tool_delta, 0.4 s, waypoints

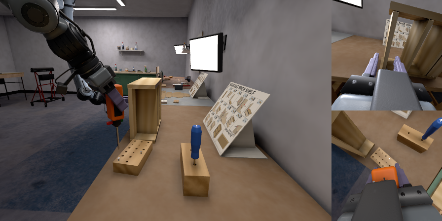R -147 128 498, 43 83 36, 65 0 -76, 46. L -230 229 1007, 100 1 -6, -6 0 -100, 45. Base. Camera 1227, 1 28 96, 100 -2 0

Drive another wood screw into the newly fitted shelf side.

R488501516499500502490 L500500500 B500500500
